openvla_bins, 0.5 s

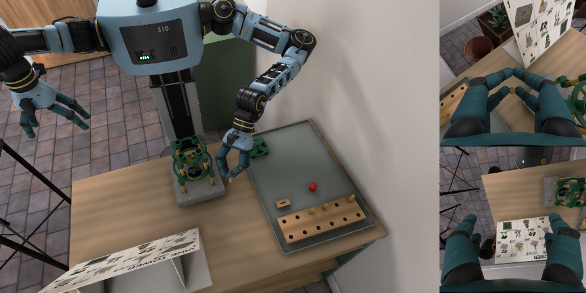R -410 -57 696, 6 58 81, 99 -16 5, 112, tips 19 -66 131, 19 66 131, -19 66 131, -19 -66 131. L 27 77 813, -28 94 22, -89 -34 32, 0, tips 19 7 130, 19 -6 130, -19 -13 131, -19 11 131. Base. Camera 951, -6 -58 -81

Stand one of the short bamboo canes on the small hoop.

128 128 128 128 128 128 255 128 128 128 128 128 128 128 128 128 128 128 128 52 81 118 131 169 182 0 128 128 128 128 128 128 128 128 128 128 128 128 128 128 128
